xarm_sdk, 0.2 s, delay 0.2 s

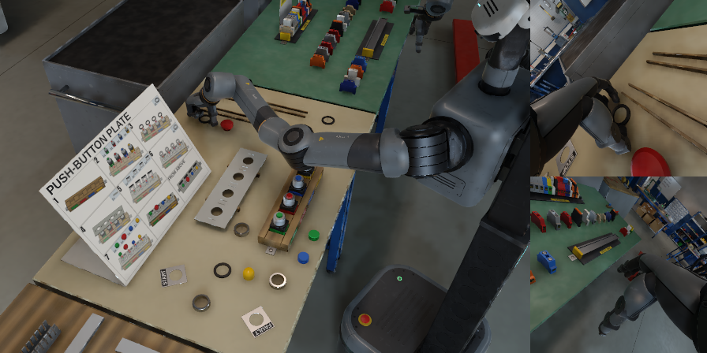R 441 -430 152, 0 0 -100, 58 -82 0, 96, tips 17 -13 122, 29 106 123, 6 107 125, -18 107 121. L 805 224 0, 1 0 -100, -100 1 -1, 30, tips 17 -15 108, 27 -78 109, 6 -44 75, -13 -40 67. Base. Camera -190 1018 991, 48 -52 -71, -74 -67 0
right.set_servo_cartesian([441.3, -429.9, 152.5, 179.8, -0.1, 35.3])
right.set_gripper_position(850)
right.move_thumb(16.9, -12.7, 121.9)
right.move_index(29.1, 106.0, 123.5)
right.move_middle(5.6, 107.0, 124.6)
right.move_ring(-18.0, 106.8, 121.1)
left.set_servo_cartesian([805.4, 224.1, 0.0, -179.2, 0.2, -90.5])
left.set_gripper_position(262)
left.move_thumb(17.1, -14.7, 107.9)
left.move_index(26.8, -77.5, 109.3)
left.move_middle(5.6, -44.0, 74.8)
left.move_ring(-13.1, -40.0, 66.6)
base.move(0.0, 0.0, 0.0)

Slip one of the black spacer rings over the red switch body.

right.set_servo_cartesian([441.5, -429.7, 152.4, 179.9, -0.1, 35.3])
left.set_servo_cartesian([805.6, 224.0, -0.7, -179.1, 0.2, -90.5])
left.set_gripper_position(169)
left.move_thumb(17.1, -21.5, 107.8)
left.move_index(25.5, -69.1, 109.3)
left.move_middle(5.6, -44.4, 74.6)
left.move_ring(-13.1, -39.7, 67.1)
